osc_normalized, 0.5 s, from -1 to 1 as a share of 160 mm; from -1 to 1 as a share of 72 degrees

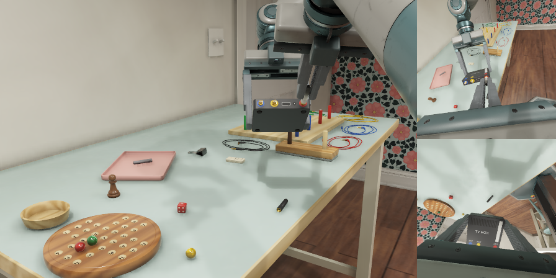R 384 -474 155, 23 63 -74, -94 34 0, 99. L 385 -364 232, -26 -71 -65, -91 41 -8, 8. Camera 708 190 317, -26 -93 -26, -96 27 -2

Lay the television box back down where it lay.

[0.000, 0.000, 0.000, 0.000, 0.000, 0.000, -0.25, 0.000, -0.006, -0.004, 0.000, 0.003, 0.002, 0.69]
